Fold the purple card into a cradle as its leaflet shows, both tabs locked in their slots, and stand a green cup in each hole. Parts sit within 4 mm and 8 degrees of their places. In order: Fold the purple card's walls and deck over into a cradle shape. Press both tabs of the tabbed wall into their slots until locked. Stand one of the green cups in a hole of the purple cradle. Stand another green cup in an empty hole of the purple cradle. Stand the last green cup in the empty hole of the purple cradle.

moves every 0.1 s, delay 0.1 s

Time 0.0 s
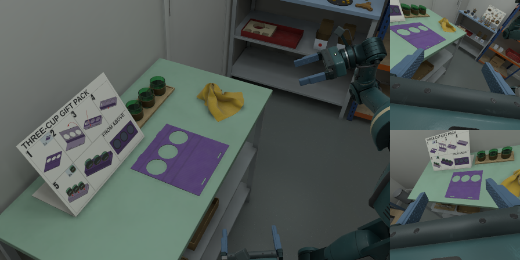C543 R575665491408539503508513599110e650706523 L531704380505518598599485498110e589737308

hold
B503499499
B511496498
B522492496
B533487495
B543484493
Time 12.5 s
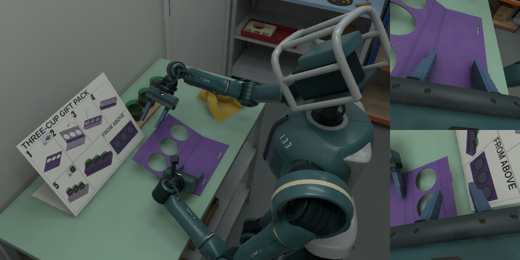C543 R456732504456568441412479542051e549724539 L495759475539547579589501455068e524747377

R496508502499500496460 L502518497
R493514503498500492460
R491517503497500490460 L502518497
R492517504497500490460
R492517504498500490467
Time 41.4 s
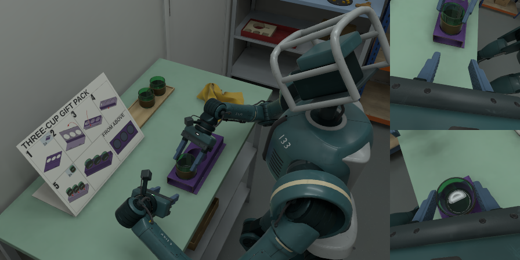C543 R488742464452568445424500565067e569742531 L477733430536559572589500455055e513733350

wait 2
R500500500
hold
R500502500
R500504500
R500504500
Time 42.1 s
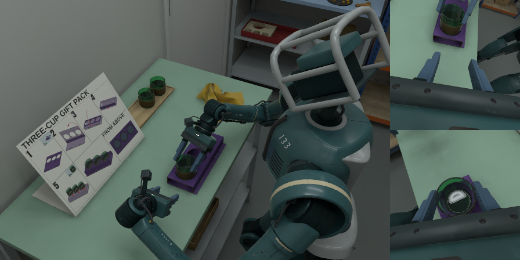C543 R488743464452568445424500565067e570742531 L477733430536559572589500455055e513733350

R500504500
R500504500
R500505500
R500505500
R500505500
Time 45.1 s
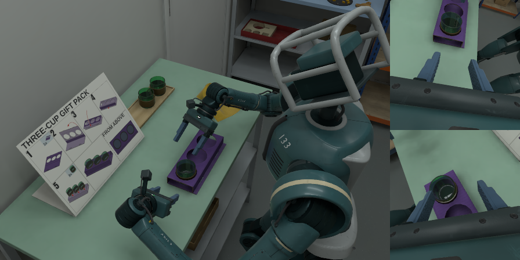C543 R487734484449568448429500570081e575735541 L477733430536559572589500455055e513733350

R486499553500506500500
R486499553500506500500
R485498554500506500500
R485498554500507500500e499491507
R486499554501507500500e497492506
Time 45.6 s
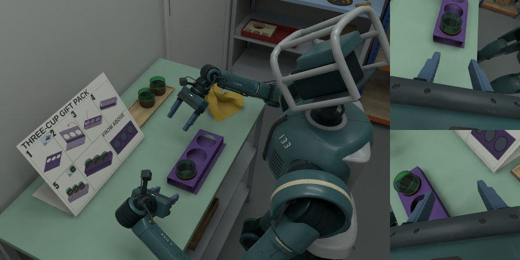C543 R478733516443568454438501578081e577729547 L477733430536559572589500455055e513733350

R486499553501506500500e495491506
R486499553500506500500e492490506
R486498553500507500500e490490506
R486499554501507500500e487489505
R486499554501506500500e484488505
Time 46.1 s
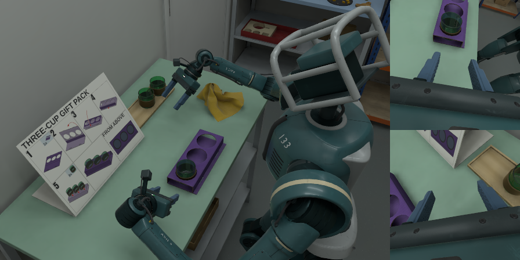C543 R470733545438568461447500585081e572723550 L477733430536559572589500455055e513733350

R486499553500506500500e481486504
R484500552500507500500e477485503
R480503549501508500500e473483501
R476509534501507500500e472488496
R472515513501506500500
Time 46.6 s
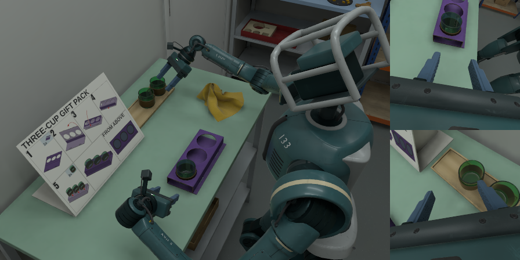C543 R460734571434568469458501591081e559715551 L477733430536559572589500455055e513733350

R478514500501504500500
R489506498
hold
hold
hold
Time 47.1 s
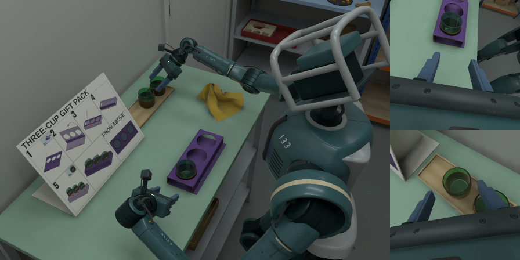C543 R454737571433568471461500592081e554715549 L477733430536559572589500455055e513733350

hold
R491510497
R482520494
R479523493
R483519495
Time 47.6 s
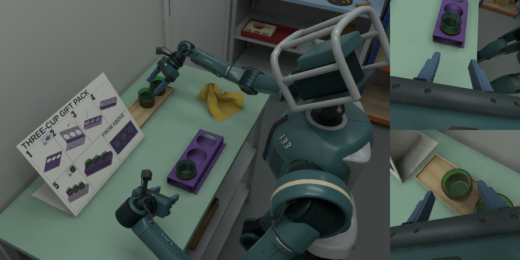C543 R449743569433568471461500592081e549715545 L477733430536559572589500455055e513733350

R486516495500501500500
R489514495
R494508497
R498502500
hold
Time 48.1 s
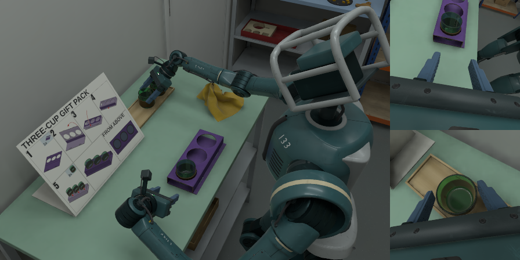C543 R443750567433568472461500592081e544714542 L477733430536559572589500455055e513733350

hold
hold
hold
R500500500500500500460
R500500500500500500460
R500500500500500500460
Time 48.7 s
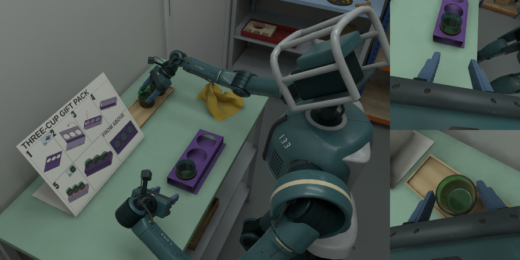C543 R443750567433568472461500592071e544714542 L477733430536559572589500455055e513733350

R500500500500500500460
R500500500500500500490
R500500500500500500490
R500496500500500500490
R500488500
R501474500
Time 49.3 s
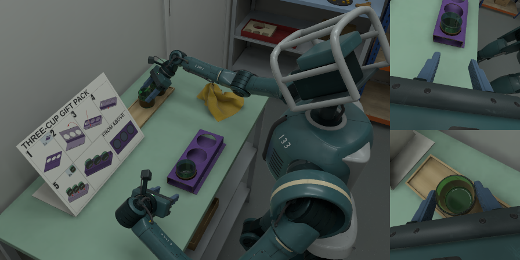C543 R443746567433568472462500592070e544713543 L477733430536559572589500455055e513733350

R502458498
R508456490500498500500
R519466474500495500500e520510508
R528481463499494500500e530521506
R532492458499493500500
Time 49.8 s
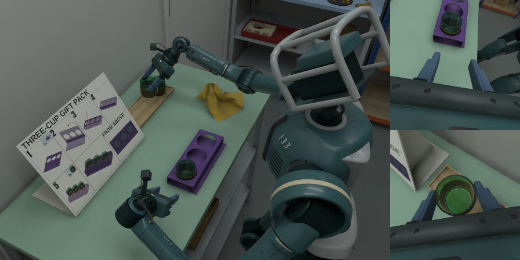C543 R451730557434568469457500590070e553716547 L477733429536559572589500455055e513733350

R533499455499493500500
R534502454499493500500
R534502455500492500500
R534502456500492500500e528513499
R534502455499492500500
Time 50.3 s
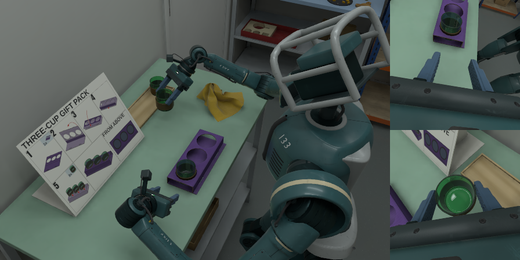C543 R469730534438568461446499584070e571724549 L477733430536559572589500455055e513733350

R534503455499493500500
R533503456499493500500
R534502455499492500500
R534502455500492499500
R533502456500493499500e517508495
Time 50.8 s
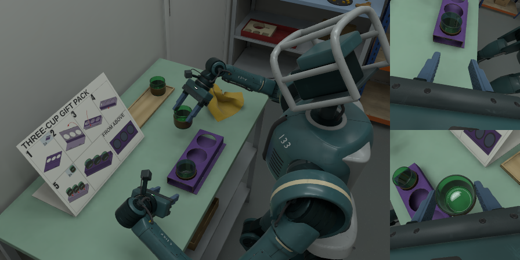C543 R488731510444568453435500576070e584728548 L477733430536559572589500455055e513733350

R531506455499493500500
R527512454499492500500
R517517458499492500500
R503522469500494500500
R496520481500496500500
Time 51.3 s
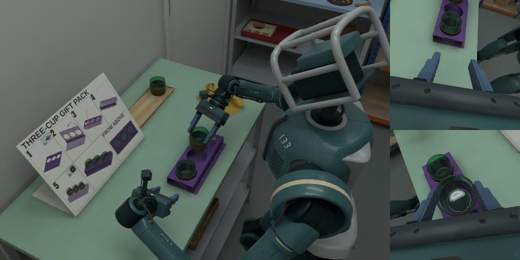C543 R499739487451568446425500567070e589734543 L477733429536559572589500455055e513733350

R496512490
R499505496500499500500
hold
R500500500
hold
hold
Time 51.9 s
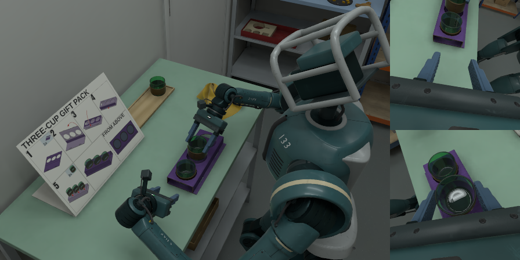C543 R498742485452568445424500566070e588735542 L477733430536559572589500455055e513733350

R499500499
R498500497
R498501496
R498502497
R499504499
R500505500
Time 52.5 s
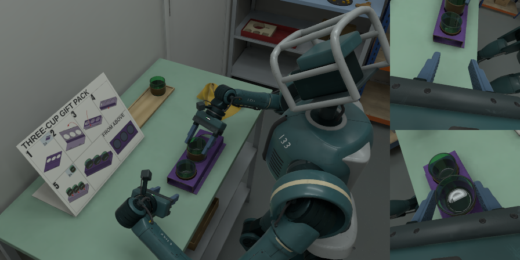C543 R498742483452568445424500565070e587736541 L477733429536559572589500455055e513733350

R501505500
R500504500
R500504500
R500504500
R500504500
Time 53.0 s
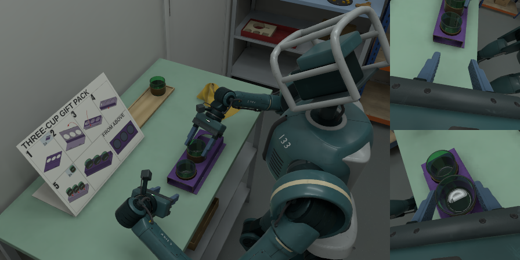C543 R498745483452568445424500566070e588737540 L477733430536559572589500455055e513733350

R500506500
R500507500
R500506500
R500506500
R500507500
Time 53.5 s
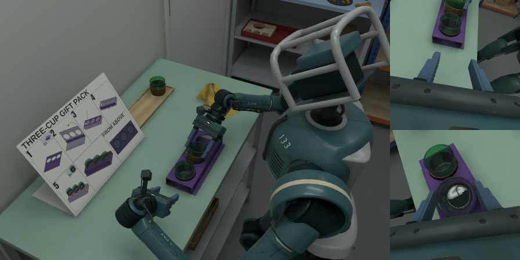C543 R498747483452568445424500566070e590737540 L477733430536559572589500455055e513733350

R500500500
hold
hold
hold
hold
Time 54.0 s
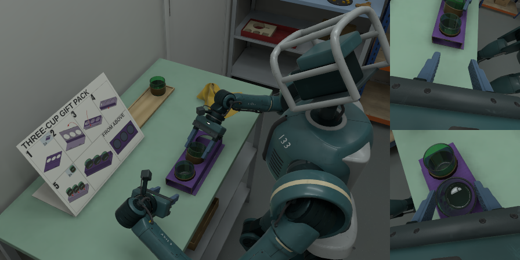C543 R498747483452568445424500566070e589737540 L477733429536559572589500455055e513733350

hold
hold
R500502500
R500505500
R500507500
R500500500
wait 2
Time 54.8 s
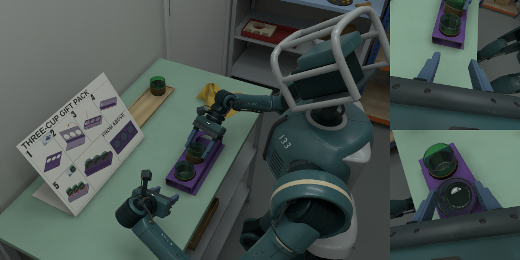C543 R498747483452568445424500566070e589737540 L477733430536559572589500455055e513733350

hold
hold
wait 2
R500498500502500498500
R500497500504500496500
R499497499505500495500
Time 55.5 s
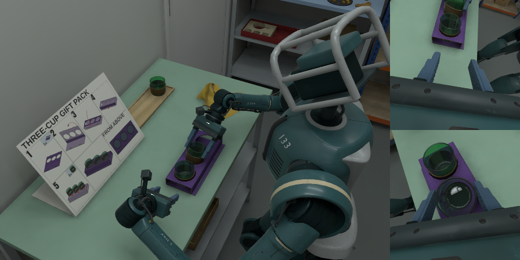C543 R498747483454571447424500566070e587737541 L477733430536559572589500455055e513733350

R499497499506500494500
R499498499507500494500
R499500499507500493500
R498501499506500493500
R498502498506500494500
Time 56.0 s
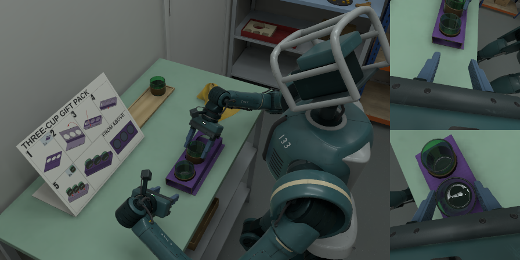C543 R497747483464583457424501566070e575735541 L477733430536559572589500455055e513733350

R498503498505500496500
R499504499504501497500
R499505500
R500506499
R500506499
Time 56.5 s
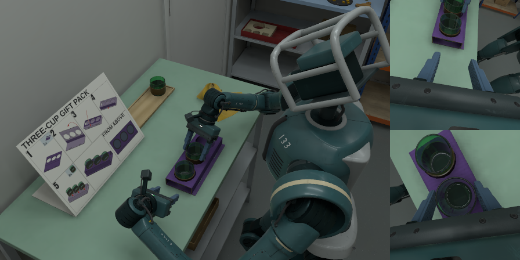C543 R496749482467586462425501566070e571735540 L477733430536559572589500455055e513733350

R500505500
R500503500
R500502500
R500502500
hold
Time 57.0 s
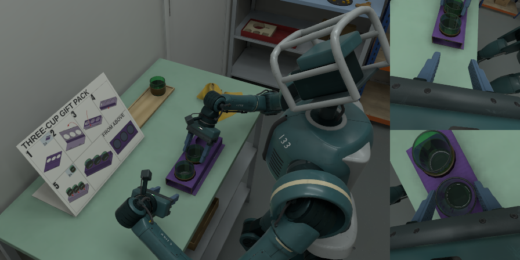C543 R496751482467586462425501566070e572735540 L477733429536559572589500455055e513733350

hold
R500501500500500500511
hold
R500500500
hold
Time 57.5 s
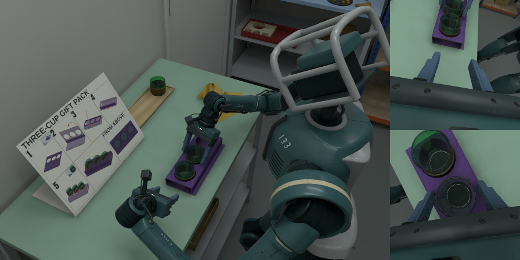C543 R496751482467586462425501566081e572736540 L477733430536559572589500455055e513733350

R501495502
R505477509
R507462519500501500500
R503466533499504501500e506484516
R496478545498506502500e516486516
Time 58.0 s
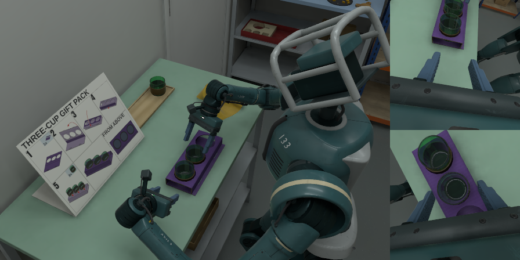C543 R498738493465586462428501569081e573730545 L477733429536559572589500455055e513733350

R490489551498508503500e520488514
R488495552499509504500e520490511
R487498553499509504500
R487498554498509503500
R487498554498509503500
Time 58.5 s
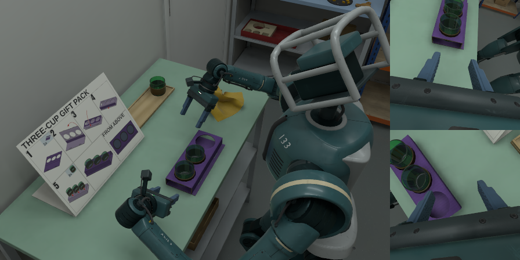C543 R491735519454582465439500579081e582724551 L477733429536559572589500455055e513733350

R487498553499509504500
R487497553499509504500e502497502
R487497553499509504500e497497502
R486498554499509504500e495496503
R487498554499509503500e492494503
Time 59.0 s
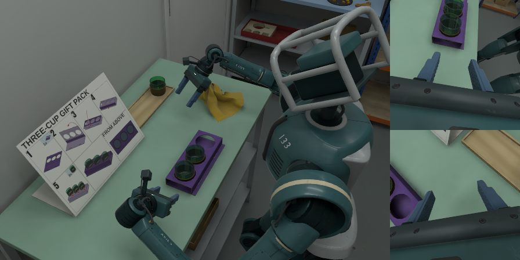C543 R484734549444577471453499588081e583722553 L477733429536559572589500455055e513733350

R488498554499509503500e489493503
R487498554499509504500e487493503
R487498554499509504500e483492503
R486498553499510504500e479491502
R483501551498510504500
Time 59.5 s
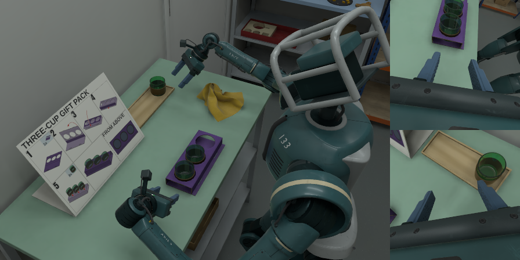C543 R475733581433572480470499595081e574717554 L477733430536559572589500455055e513733350

R479505544498510503500
R473511527499509503500
R472514509500507503500
R483509501500504502500
R494503499
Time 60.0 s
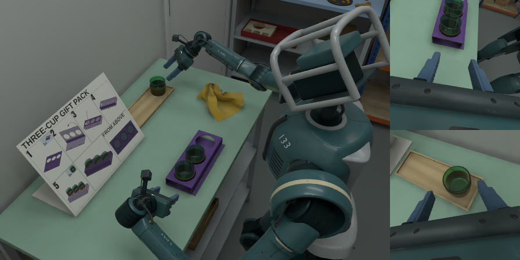C543 R464738590428568486481501598081e562714552 L477733429536559572589500455055e513733350

hold
hold
hold
R498502500
R490510499
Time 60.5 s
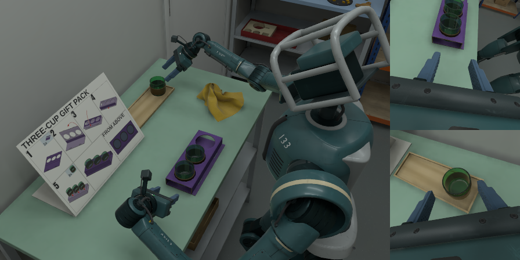C543 R463739590428568486481500598081e562714552 L477733429536559572589500455055e513733350

R482518498
R480521497
R483519497
R486516497
R488513498
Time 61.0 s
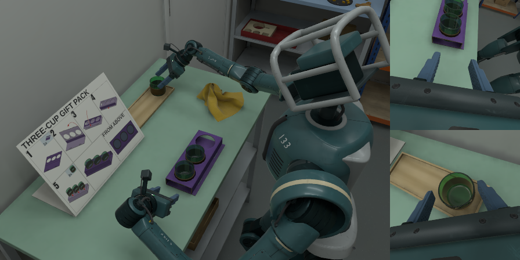C543 R455748589428568486481501598081e552713548 L477733430536559572589500455055e513733350

R493508499
R498503500
hold
hold
R500500500500501500460
R500500500500501500460
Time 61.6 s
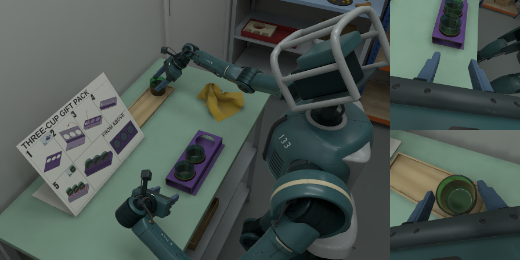C543 R453750588428568486481500598080e550713547 L477733429536559572589500455055e513733350

R500500500500500500460
R500500500500500500490
R500499500500500500490
R500492500500500500490
R500482500
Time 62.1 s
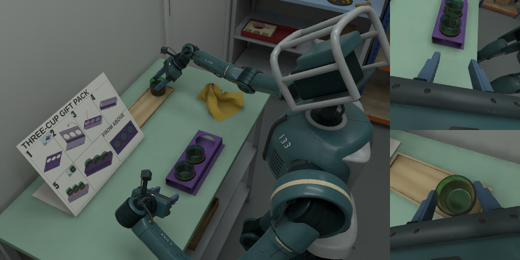C543 R453749588428568487482500598069e550713547 L477733430536559572589500455055e513733350

R501466499
R503454495500499500500e505494506
R513459482500496500500
R523473467500492500500
R529487458500490500500
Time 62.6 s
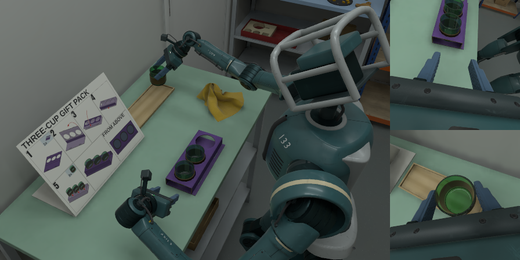C543 R457731583429568484478500598069e558714551 L477733429537559572589500455055e513733350

R531495454499490500500
R532500452499489500500
R533502453499489500500e535515499
R533502453499489500500e532514496
R532502453500489499500e530512496
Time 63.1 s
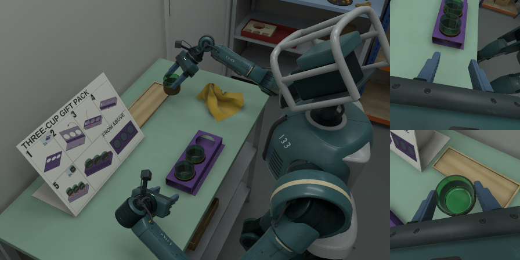C543 R476729556433568470459500591069e578723552 L477733430536559572589500455055e513732350

R532502453500489499500
R533502454499489500500
R533502454499489500500
R533502454499489500500
R532502454499490500500
